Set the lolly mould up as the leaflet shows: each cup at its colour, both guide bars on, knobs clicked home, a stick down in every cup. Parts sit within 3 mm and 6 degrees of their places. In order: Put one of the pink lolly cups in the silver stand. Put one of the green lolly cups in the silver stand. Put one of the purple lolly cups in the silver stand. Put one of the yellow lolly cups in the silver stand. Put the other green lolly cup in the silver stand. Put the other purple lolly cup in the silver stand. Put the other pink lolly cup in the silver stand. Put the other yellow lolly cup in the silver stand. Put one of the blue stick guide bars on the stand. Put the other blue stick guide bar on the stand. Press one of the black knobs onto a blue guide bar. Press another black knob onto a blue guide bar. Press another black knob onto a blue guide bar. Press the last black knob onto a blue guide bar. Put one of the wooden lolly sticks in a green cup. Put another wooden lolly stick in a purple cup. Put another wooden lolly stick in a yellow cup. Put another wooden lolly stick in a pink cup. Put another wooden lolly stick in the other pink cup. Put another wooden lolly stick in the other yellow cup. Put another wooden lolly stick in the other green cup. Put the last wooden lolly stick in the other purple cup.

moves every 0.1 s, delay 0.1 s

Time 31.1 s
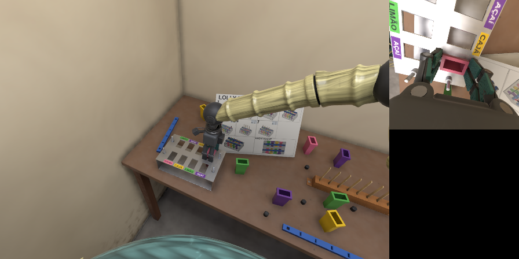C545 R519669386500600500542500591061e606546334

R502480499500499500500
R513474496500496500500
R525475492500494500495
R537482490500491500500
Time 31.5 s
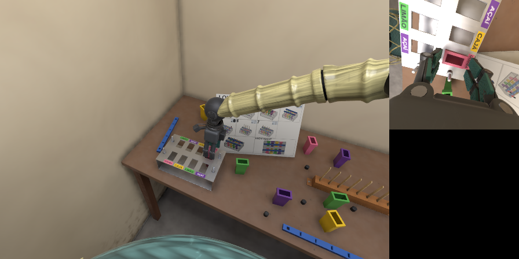C545 R522662385500600500540500592061e610541331

R544490488499489500497
R544496487499489500500
R542499487500489500500
R537502489500490500500
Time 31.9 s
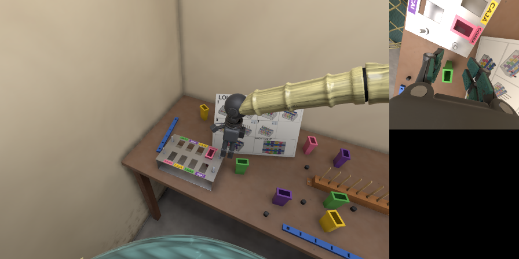C545 R542657380500600500523500597054e629538318

R531505491499492499500
R523508493499494499500
R516510495500496500500
R509509497500498500500
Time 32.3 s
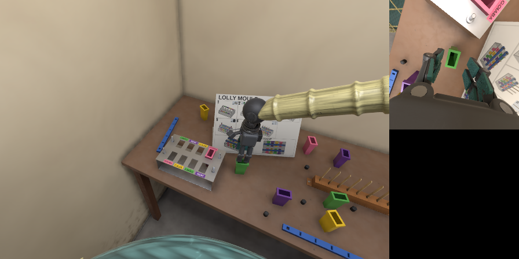C545 R554659376500600500512500599054e637539312

R504507499
hold
R500501500
hold
